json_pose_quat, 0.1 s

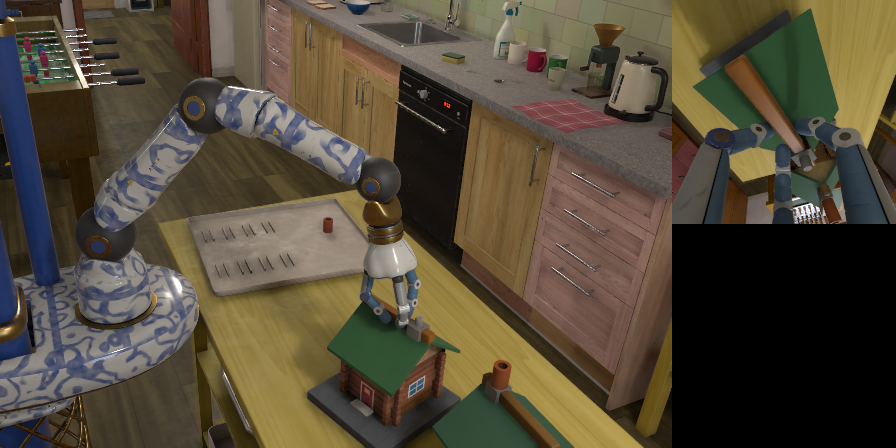R 492 -381 200, 12 -20 -97, 74 -64 22, 26, tips 0 -20 146, 21 11 147, -17 8 144. Base. Camera -30 -1207 900, 38 79 -47, 91 -41 4
{"arm": {"position": [0.492, -0.381, 0.200], "rotation": [0.117, 0.904, 0.410, 0.012], "gripper": 0.026, "thumb": [0.000, -0.020, 0.146], "index": [0.021, 0.011, 0.147], "middle": [-0.017, 0.008, 0.144]}, "base": [0.000, 0.000, 0.000]}

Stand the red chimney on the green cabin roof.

{"arm": {"position": [0.492, -0.381, 0.201], "gripper": 0.029, "thumb": [0.000, -0.023, 0.147], "index": [0.020, 0.011, 0.147], "middle": [-0.020, 0.011, 0.146]}}
